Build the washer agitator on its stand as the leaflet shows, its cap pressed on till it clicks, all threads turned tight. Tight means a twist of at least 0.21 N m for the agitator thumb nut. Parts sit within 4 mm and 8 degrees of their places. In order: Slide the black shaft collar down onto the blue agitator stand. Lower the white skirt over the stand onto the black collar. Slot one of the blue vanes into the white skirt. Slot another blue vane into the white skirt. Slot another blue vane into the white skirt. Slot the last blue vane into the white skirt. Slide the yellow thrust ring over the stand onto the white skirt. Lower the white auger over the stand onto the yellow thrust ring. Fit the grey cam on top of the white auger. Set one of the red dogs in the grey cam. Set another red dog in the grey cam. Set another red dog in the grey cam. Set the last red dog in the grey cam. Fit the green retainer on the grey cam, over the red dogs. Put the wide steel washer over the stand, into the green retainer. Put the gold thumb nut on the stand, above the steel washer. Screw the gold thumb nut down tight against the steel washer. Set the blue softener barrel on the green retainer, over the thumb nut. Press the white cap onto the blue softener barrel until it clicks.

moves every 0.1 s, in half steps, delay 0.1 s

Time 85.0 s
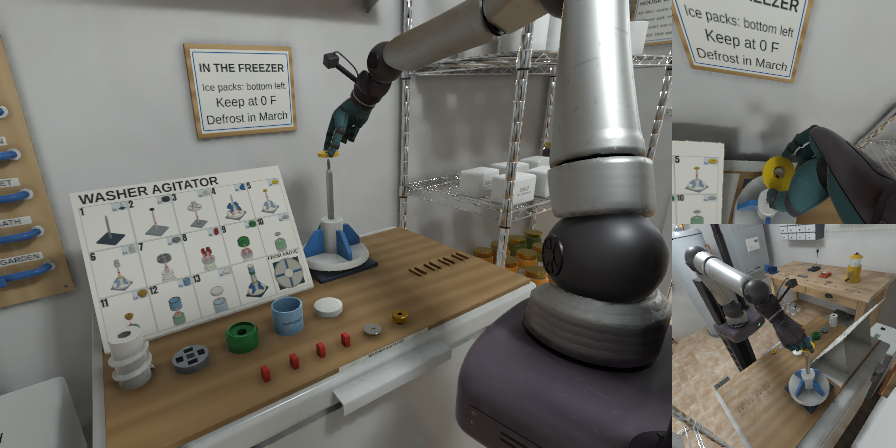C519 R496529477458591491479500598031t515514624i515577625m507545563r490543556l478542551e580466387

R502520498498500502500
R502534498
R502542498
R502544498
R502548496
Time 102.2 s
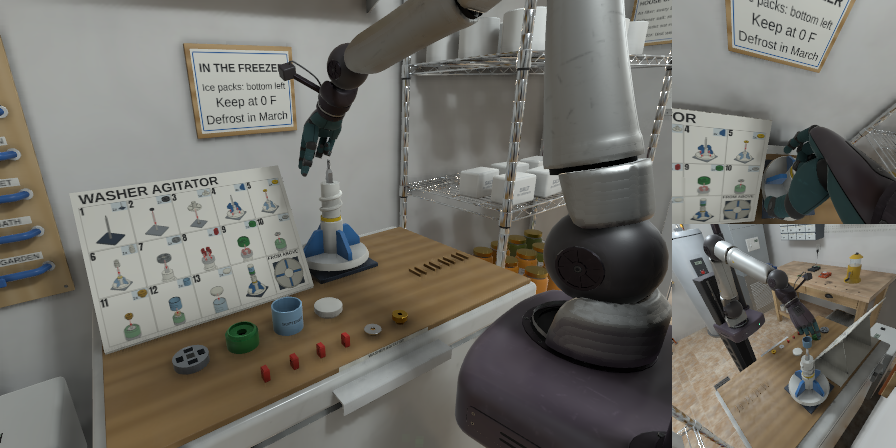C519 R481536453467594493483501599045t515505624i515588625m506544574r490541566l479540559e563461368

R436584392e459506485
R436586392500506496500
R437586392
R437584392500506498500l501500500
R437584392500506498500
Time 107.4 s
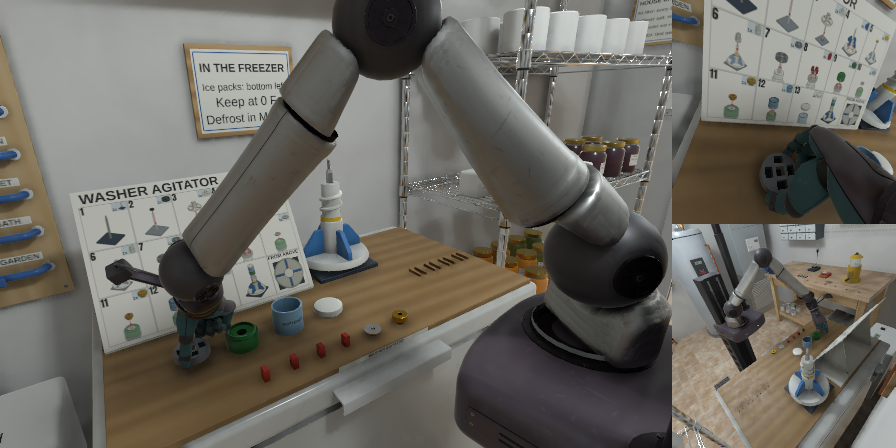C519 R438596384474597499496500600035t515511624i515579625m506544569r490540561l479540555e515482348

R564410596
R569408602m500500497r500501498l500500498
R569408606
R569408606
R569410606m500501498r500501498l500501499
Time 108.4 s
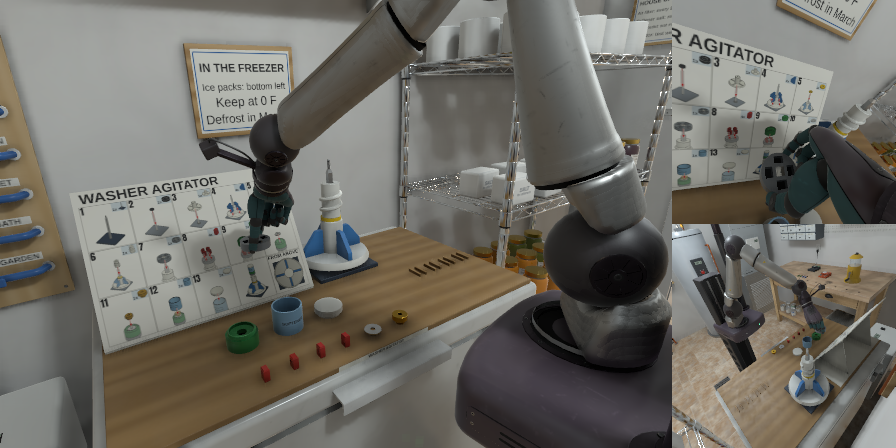C519 R462561422474597499496500600036t515511624i515579625m506545562r490542556l478541551e545464361

R571408606
R571408606
R571410606
R571410606
R571410606
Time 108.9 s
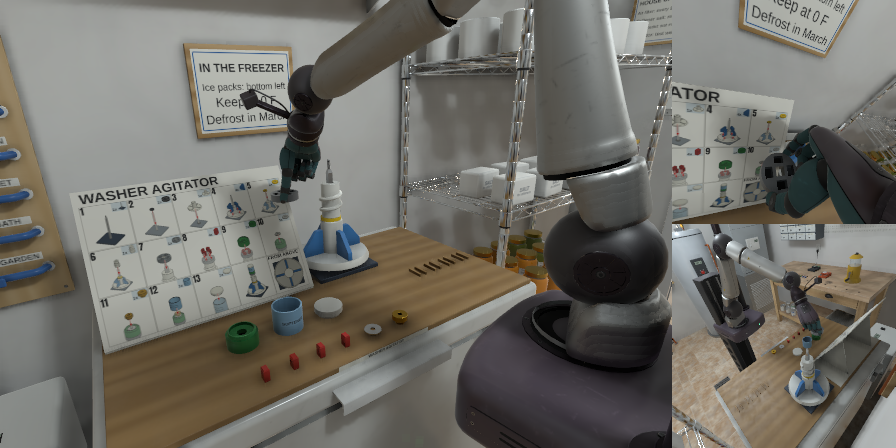C519 R474544443474597499496500600036t515511624i515579625m506545562r490543556l478542550e556461364

R571418606
R572432609
R573454607
R565476600e509512549
R555494583
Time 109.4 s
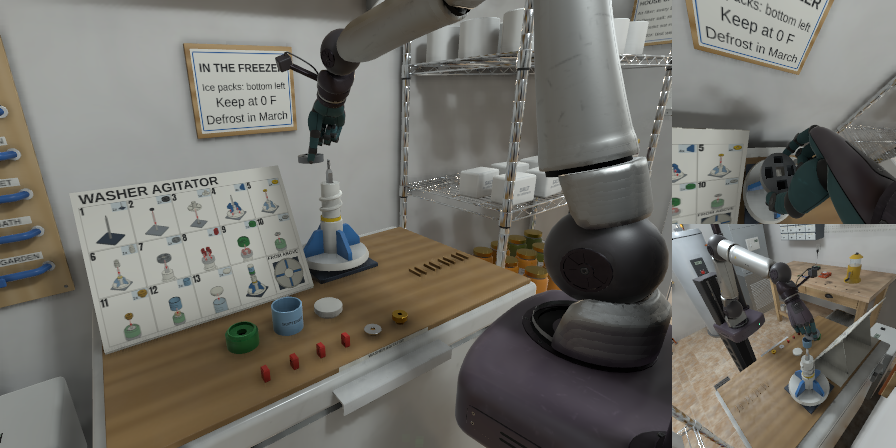C519 R488529464474597499496500600036t515511624i515579625m506545562r489543556l478542550e560462370

R543502563
R530504542
hold
hold
R504500500
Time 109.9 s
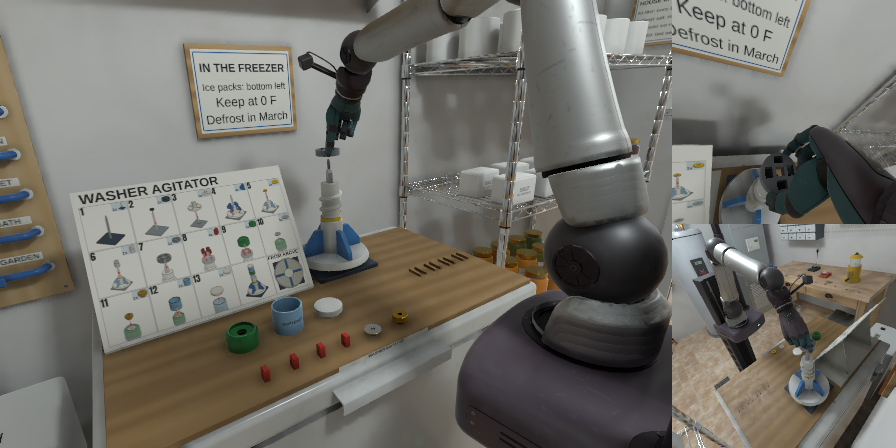C519 R496529477474597499496500600036t515511624i515579625m506545562r489543556l478542550e561463377

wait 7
R502500498
hold
hold
R502508498498500502500
R502518496
R504530498
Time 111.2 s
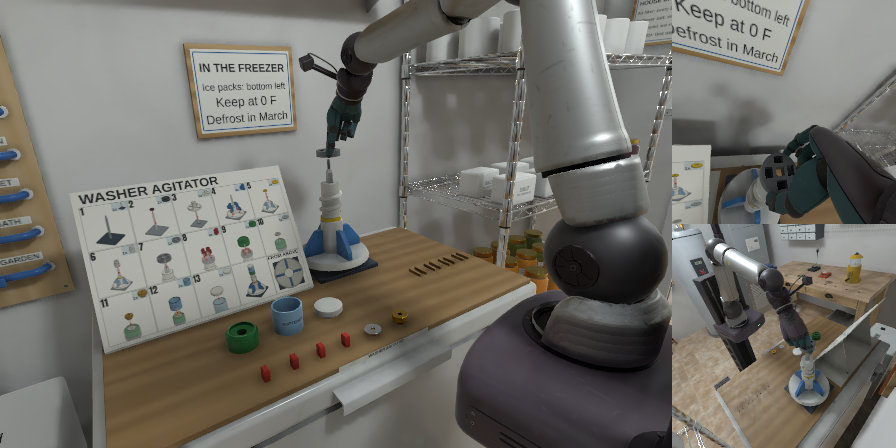C519 R496529477474597499496500600036t515511624i515579625m506545562r489543556l478542550e561463377

R502536498
R502538498
R502540498
R502540498
R504544498
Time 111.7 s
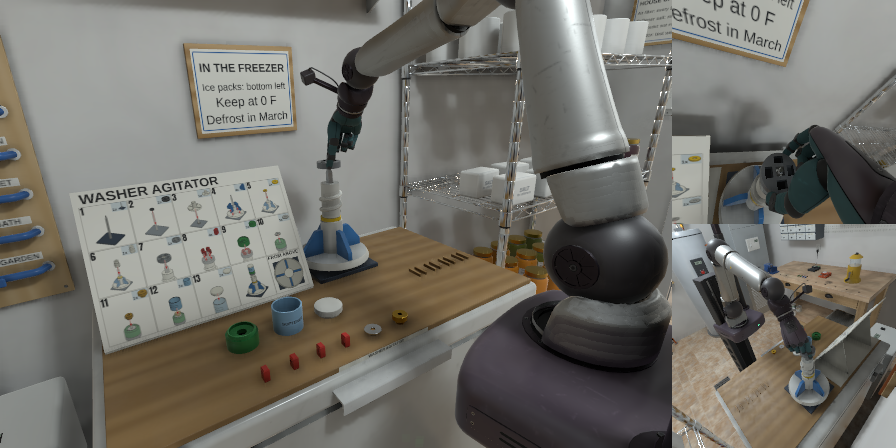C519 R496537477474596498496501600036t515511624i515579625m506545562r490543556l478542550e560464378

R502546498
R502544498
R502532498
hold
R502506498
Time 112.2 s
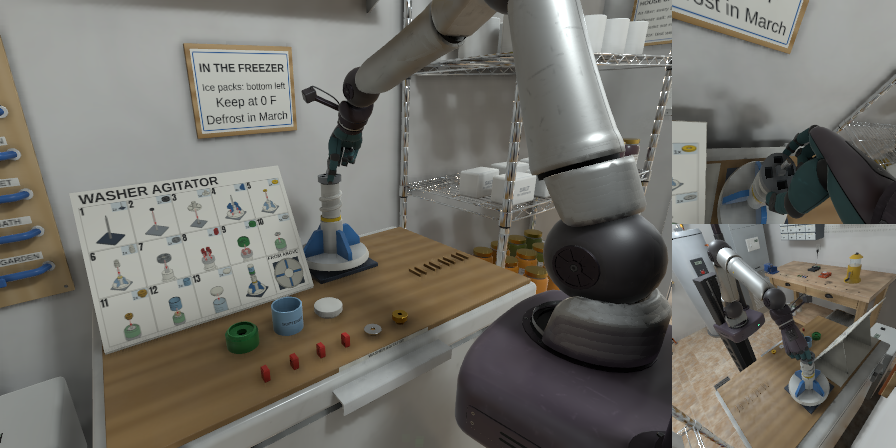C519 R496545477474596498496501600036t515511624i515579625m506545562r489543556l478542550e558465380

hold
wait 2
Rt500506500i501494500
R502498498500498500500t500501500i500500501
Rt500498500i500502500
R502494500500500500500t500496500i500504500
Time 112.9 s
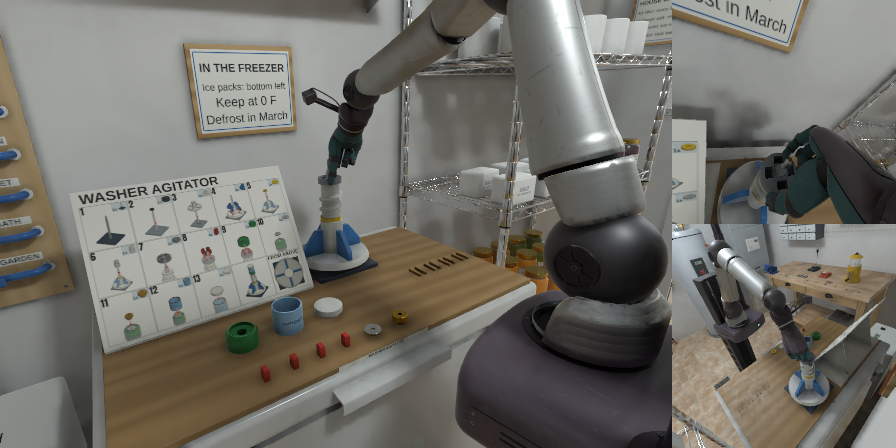C519 R496545477474596498496501600037t515510625i515580626m506545562r490543556l478542550e558465380

R502474500t500493500i500508499m500499503r500499502l500499501
R502446498t500495500m500499507r501496504l501498505
R503418494t500499500i500504500m500498507r500499505l500499504
R503406488m500499507r500499503l501498504
R504420466500496496500m500500505r500501505l501499504
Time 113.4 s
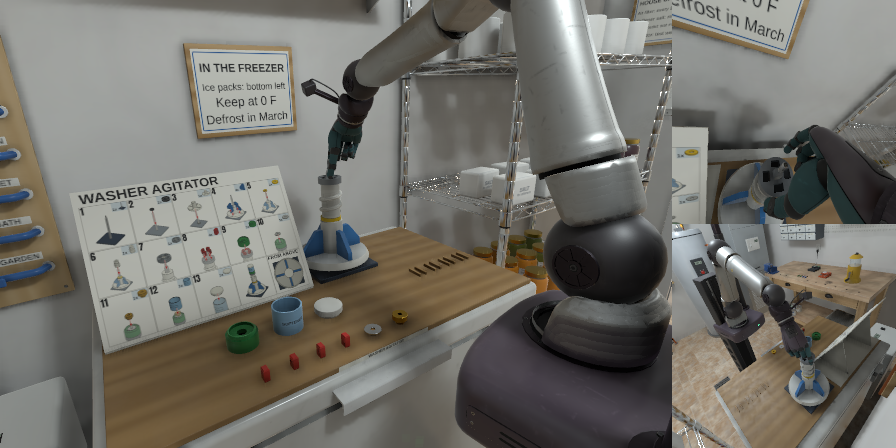C519 R496539477474596498496501600046t515504625i515588625m506543568r490540559l478540554e559464378

R505444440501492492500m500501504l501499504
R504476406501486490500l500500503
R507502382502484486500r500500502l500500502
R508532372502482484500
R508560372502478480500
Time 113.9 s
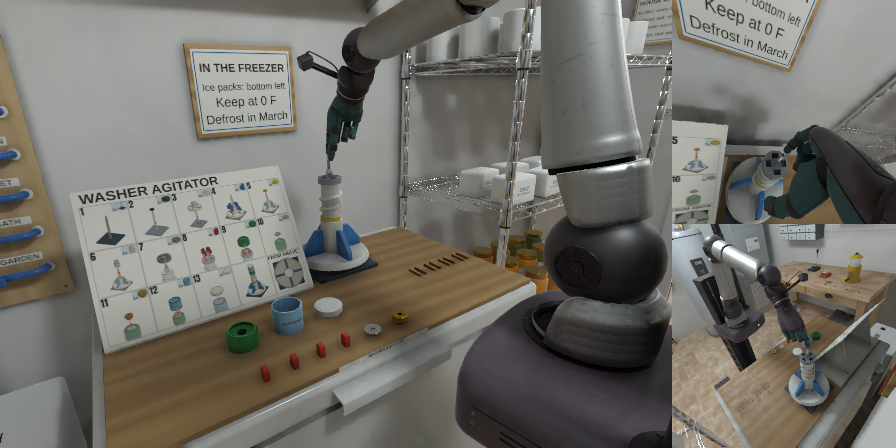C519 R497529465478598497491500600045t515506625i515588625m506544574r490541564l478539559e564461368

R507580380502478480500r500499501
R507592386502478480500
R506598388504478482500
R506600388504478482500
R508600388504480482500
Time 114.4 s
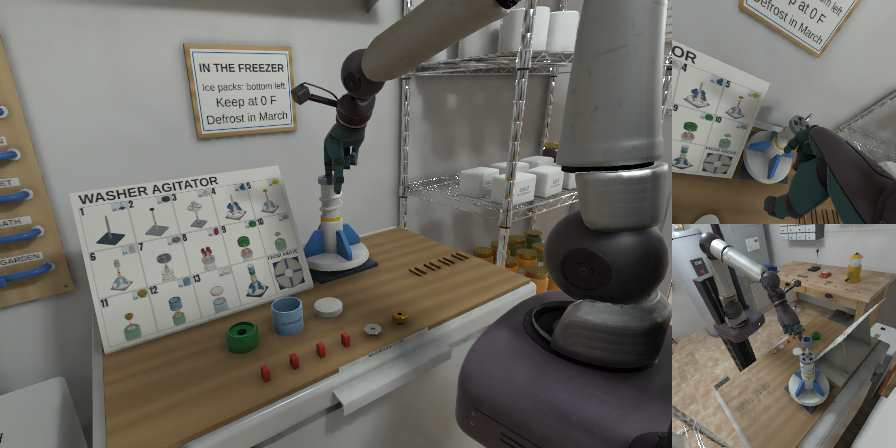C519 R498544441491600498477500597045t515506625i515588625m506544574r490540566l478539560e569458358

R508600390506480483500
R508600390506480483500
R506600390506480483500
R506600390506480483500
R506600390506480483500
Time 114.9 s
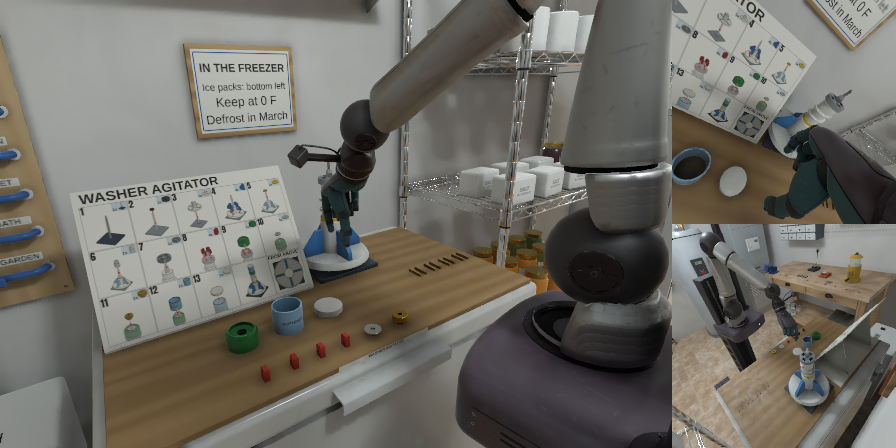C519 R500564420503600501464500593045t514506625i515588625m506544574r490540566l478539560e569458356

R508598392508480485500
R508594396508480487500
R506582408507482489500
R505570420505484491500
R505554440505490492500
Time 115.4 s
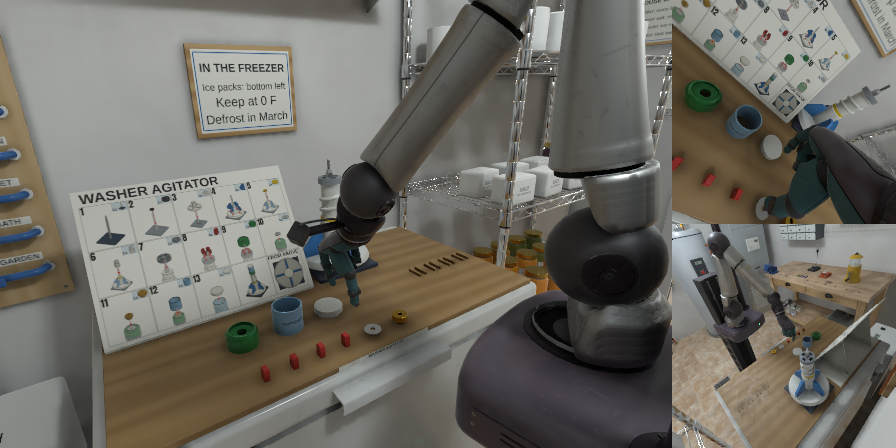C519 R501583399513599507451500587045t514506625i515588625m506544574r490540566l478539560e560460358

R505540456503492494500
R505524474502496496500
hold
hold
hold
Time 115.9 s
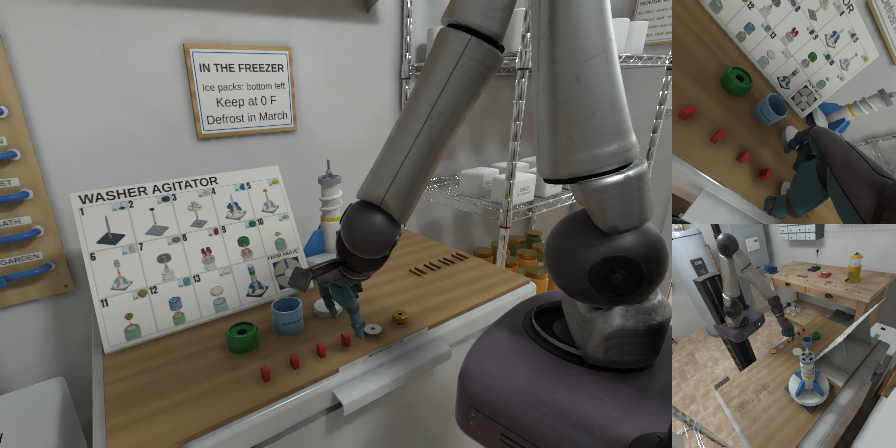C519 R502591391517598511447500585045t514506625i515588625m506544574r490540566l478539560e552462359

hold
R502498500
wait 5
R502500502
hold
hold
hold
hold
R502514500t500511500i500489500
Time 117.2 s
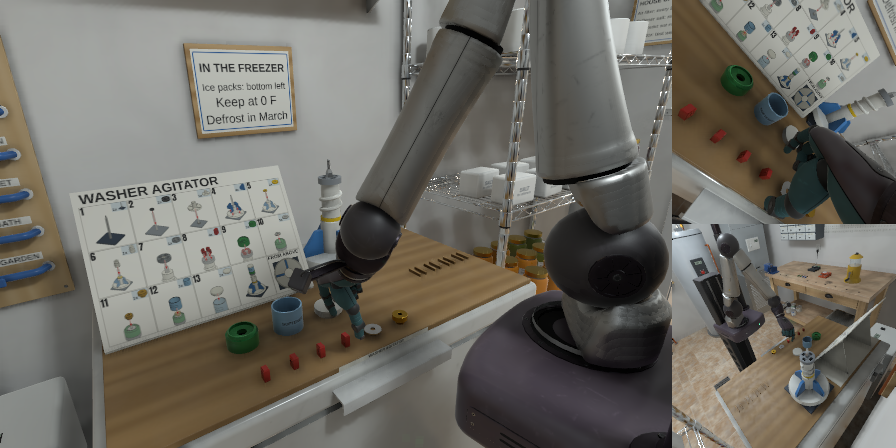C519 R502591391517598511447500585045t514506625i515588625m506544574r490540566l478539560e551462359

R500526500i500488500
R500536500t500510500i500489500e455518521
R500536500t500509500i500488500e458518519
R502526500t500509500i500494500
Rt500509500i500494500
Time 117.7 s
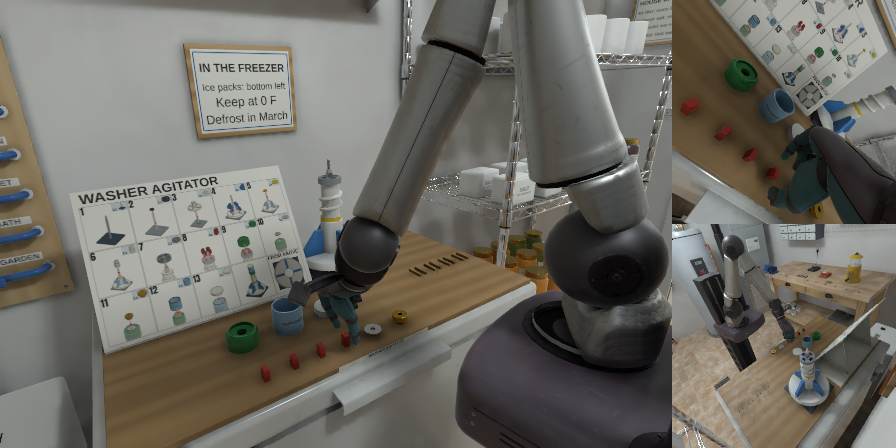C519 R501597391517598511447500585022t514521625i515571626m506544574r490540566l478539560e545465362

Rt501502499i501494499
Rt501511497i502483496m500500498r500500498l501500498
Rt501503499i501496499m500500501r499500500l501500500
Rt501511498i501492498m500500499r500500498l500500499
Rt500497501i499505501m500500501r500500501l500500501
